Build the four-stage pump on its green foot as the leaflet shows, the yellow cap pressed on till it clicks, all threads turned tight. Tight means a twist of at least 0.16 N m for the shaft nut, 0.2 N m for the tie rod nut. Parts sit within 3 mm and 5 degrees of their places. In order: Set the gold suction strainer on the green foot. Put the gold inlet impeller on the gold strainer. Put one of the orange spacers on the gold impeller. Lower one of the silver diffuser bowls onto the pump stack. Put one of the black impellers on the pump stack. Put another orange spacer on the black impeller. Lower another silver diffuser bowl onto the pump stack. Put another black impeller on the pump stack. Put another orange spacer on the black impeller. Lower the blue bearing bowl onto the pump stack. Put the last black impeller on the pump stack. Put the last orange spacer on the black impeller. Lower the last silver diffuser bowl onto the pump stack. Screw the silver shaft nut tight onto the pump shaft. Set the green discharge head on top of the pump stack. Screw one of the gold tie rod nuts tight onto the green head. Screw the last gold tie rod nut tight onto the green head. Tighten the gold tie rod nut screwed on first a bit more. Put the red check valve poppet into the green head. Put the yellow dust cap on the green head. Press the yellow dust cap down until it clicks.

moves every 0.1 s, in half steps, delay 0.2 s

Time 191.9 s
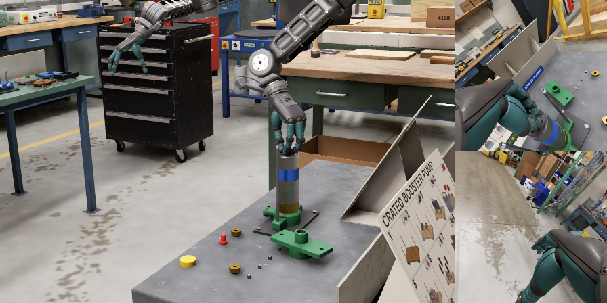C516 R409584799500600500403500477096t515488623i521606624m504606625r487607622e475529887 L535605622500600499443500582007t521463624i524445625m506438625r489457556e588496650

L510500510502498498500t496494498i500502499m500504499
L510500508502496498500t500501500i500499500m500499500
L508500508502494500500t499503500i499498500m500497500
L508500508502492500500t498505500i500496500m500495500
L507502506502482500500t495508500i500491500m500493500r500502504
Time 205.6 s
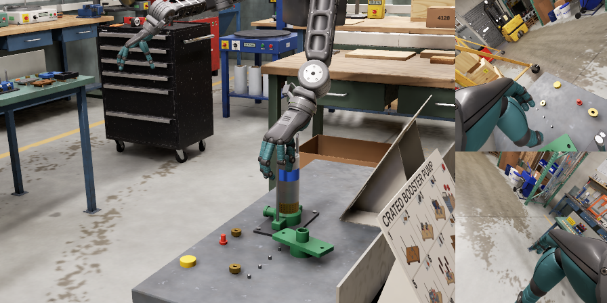C516 R413584827500600500400500494096t515488623i521606624m504606625r487607622e493529901 L524606585500600500574500568050t515486624i523421626m506421625r490460566e561487651

hold
hold
hold
hold
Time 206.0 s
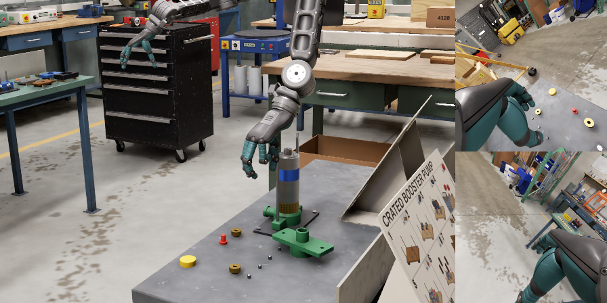C516 R414584831500600500400500497096t515488623i521606624m504606625r487607622e496529903 L518606586500600500575500566050t515486624i523421626m506421625r490460566e557487651

hold
L513512499500498500500t500503500i500497500m500497500
L529528496500496500500
L550548497500494500500
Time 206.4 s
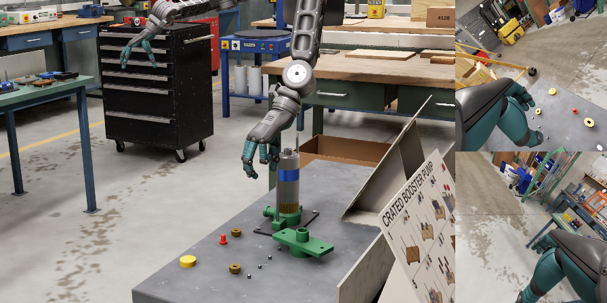C516 R414584831500600500400500497096t515488623i521606624m504606625r487607622e495529903 L518606586500600500575500566050t515486624i523421626m506421625r490460566e557487651

L562560495500490500500
L567570494500488500500
L564576487500486500500
L555580483500488500500
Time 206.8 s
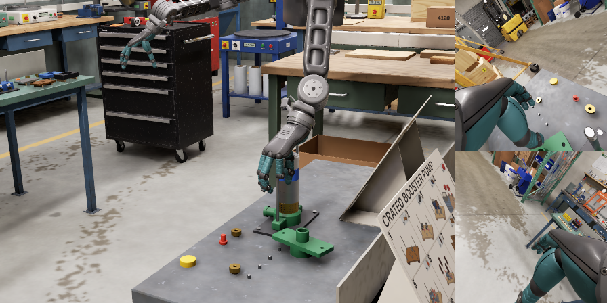C516 R414584831500600500400500497096t515488623i521606624m504606625r487607622e495529903 L528616585500600500572500570055t515488624i523418626m506418625r490460566e560493650

L545576481500490500500
L532562484498492500500
L521546488
L510524494
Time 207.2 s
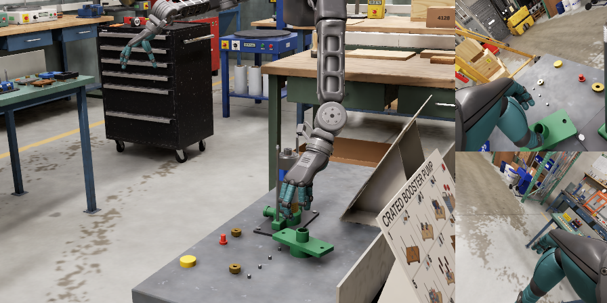C516 R414584831500600500400500497096t515488623i521606624m504606625r487607622e496529903 L539632582500600501566499575055t515488624i523418626m506418625r490460566e563509649

hold
hold
L500500500
L500504500t500493500i500506500m500506500
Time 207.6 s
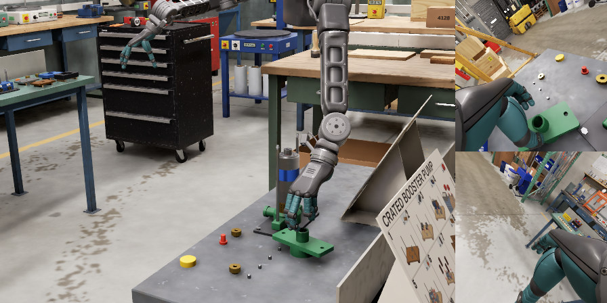C516 R414584831500600500400500497096t515488623i521606624m504606625r487607622e496529903 L541636581500600500565500576055t515488624i523418626m506418625r490460566e565516650

L500524500t500487500i500512500m500512500
L500544502t500488500i500512500m500512500
L502540502t500489500i500513500m500512500
L500522500t500490500i500507500m500511500
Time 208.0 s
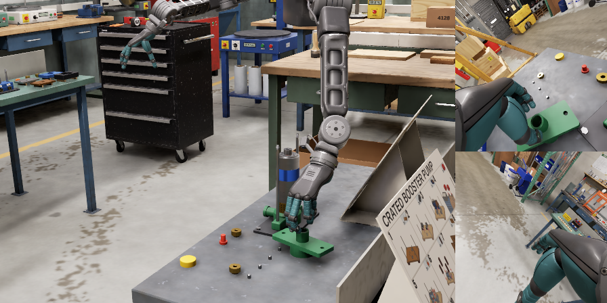C516 R414584831500600500400500497096t515488623i521606624m504606625r487607622e496529903 L541639581500600500565500576038t515480625i523427626m506427625r490460566e565518650

Lt500497500m500500499
Lt501497499i500504499m500502499
Lt501487496i499507498m500505498r500500498
Lt502480494i499511497m499510497r500500497
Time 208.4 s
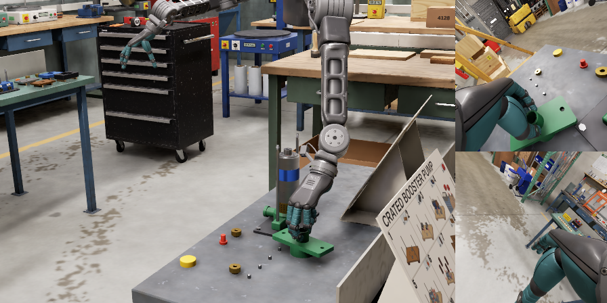C516 R414584831500600500400500497096t515488623i521606624m504606625r487607622e496529903 L541643581500600500565500576025t515474625i524434626m506433625r490460566e565524651

Lt501484495i499509497m499508497r500500497
Lt501484495i499510497m500508497r500500497
Lr500500497
L500500500r500500497
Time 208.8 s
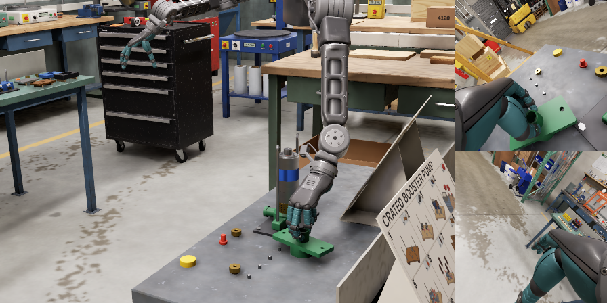C516 R414584831500600500400500497096t515488623i521606624m504606625r487607622e495529903 L541643581500600500565500576022t515473624i524436626m506435625r490460563e565524651

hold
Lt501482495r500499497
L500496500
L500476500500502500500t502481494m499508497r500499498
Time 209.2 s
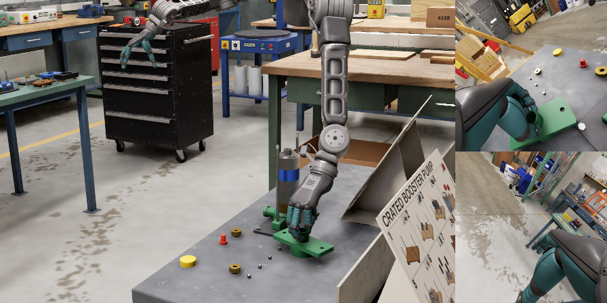C516 R414584831500600500400500497096t515488623i521606624m504606625r487607622e495529903 L541643581500600500565500576022t515473624i525436625m507435625r490459560e565524651

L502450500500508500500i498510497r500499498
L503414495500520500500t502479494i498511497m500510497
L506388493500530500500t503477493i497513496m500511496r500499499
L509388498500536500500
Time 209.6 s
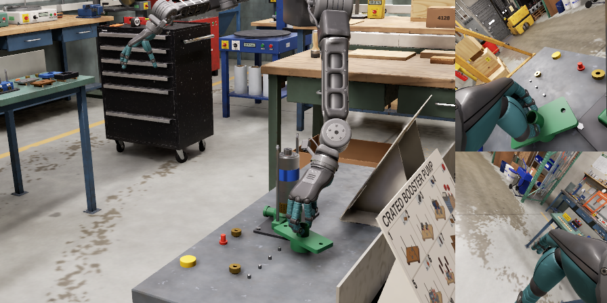C516 R414584832500600500400500497096t515488623i521606624m504606625r487607622e496529903 L541638582500600500568500574022t515472624i525436626m506435625r490458556e565520650

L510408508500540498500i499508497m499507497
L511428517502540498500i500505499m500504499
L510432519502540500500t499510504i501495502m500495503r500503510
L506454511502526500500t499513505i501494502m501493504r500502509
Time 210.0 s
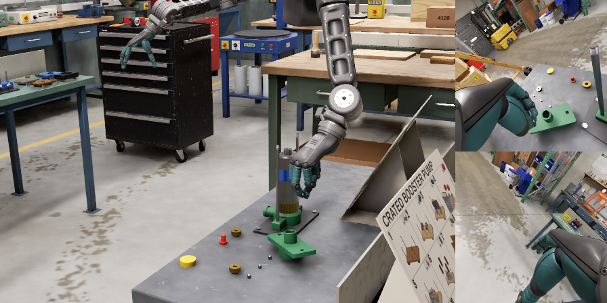C516 R414584831500600500400500497096t515488623i521606624m504606625r487607622e495529903 L543617582501600499584500554000t516454619i523446623m506446621r490457556e562502649

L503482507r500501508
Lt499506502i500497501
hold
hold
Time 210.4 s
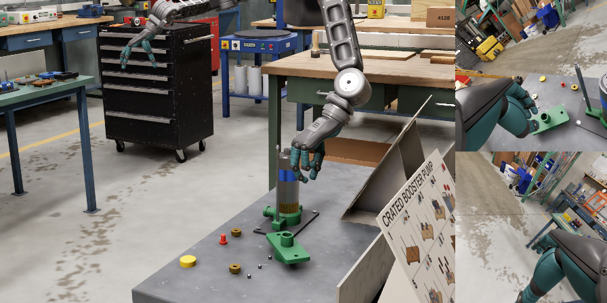C516 R414584831500600500400500497096t515488623i521606624m504606625r487607622e496529903 L544610584500600500591500541011t515466624i524440625m506440625r490459565e560495650

L500478498t500508500i500492500m500492500
L500462498t500520500i500480500m500480500
L494470490500496502500t500519500i500481500m500480500
L487500485500492500500
